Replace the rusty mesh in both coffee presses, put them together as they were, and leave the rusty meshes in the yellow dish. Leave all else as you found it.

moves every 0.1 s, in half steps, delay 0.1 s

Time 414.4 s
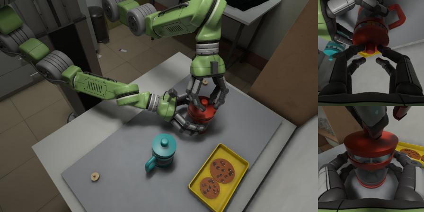C553 R535629336596524486486500401092t518446647i518554647m482554646r482446646e405616378 L536608333512585448597500523026t518521646i518479646m482479646r482521646e483589417

R445490509i500506500 L491458520t500516500i500484500m500484500r500516500
R430488511 L490450530
R422488508 L487454541
R421484504501502501500 L483464552
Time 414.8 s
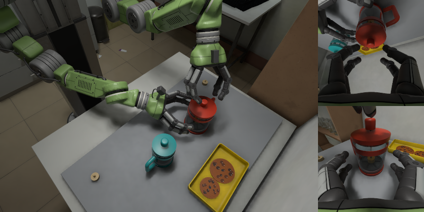C553 R524628337596525486486500401104t518440647i518560647m482560646r482441647e395618382 L535600337512584448597500523055t518536646i518465646m482465647r482535647e483586419

R419478500501506504500 L479474562
R418472496500508506500 L476480570e485510537
R414468494501508507500e446496530 L475482575e482508539
R411468494501508507500e449498530 L476482570e481504538
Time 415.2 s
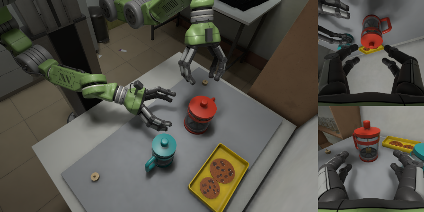C553 R506623337595527483482500402105t518440647i518560647m482560646r482441647e381617388 L531593350513584448597500523059t518538646i518462646m482463646r482537646e480587426

R411468494501508507500 L482488553e487502527
R418468493501508507500e457486533 L488492534e496504513
R436478495503506506500e471498525 L493498515e499500504
R458488496501504504500e484506515
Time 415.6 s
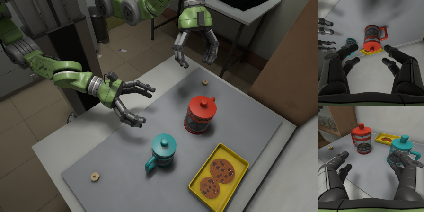C553 R487616336592532478476500403105t518440647i518560647m482560646r482441647e370614396 L527590362513584448597500523059t518538646i518462646m482463646r482537646e477588433

R480492497e493504507
R493496498500502500500e499502501
Re499500501
hold
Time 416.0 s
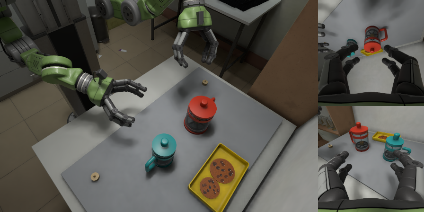C553 R481615335591534476474500403105t518440647i518560647m482560646r482441647e368615398 L527591362512585448597500523059t518538646i518462646m482463646r482537646e477588433

hold
hold
hold
hold
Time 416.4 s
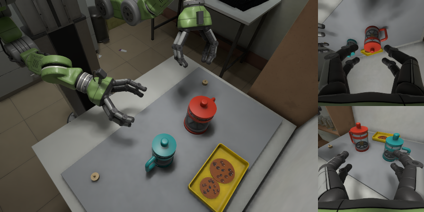C553 R481615335591534476474500403105t518440647i518560647m482560646r482441647e368615398 L527591362512585448597500523059t518538646i518462646m482463646r482537646e477588433

hold
hold
hold
hold
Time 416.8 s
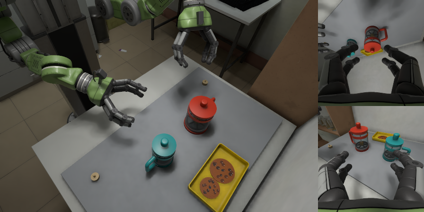C553 R481615335591534476474500403105t518440647i518560647m482560646r482441647e368615398 L527591362512585448597500523059t518538646i518462646m482463646r482537646e477588433

hold
hold
hold
hold
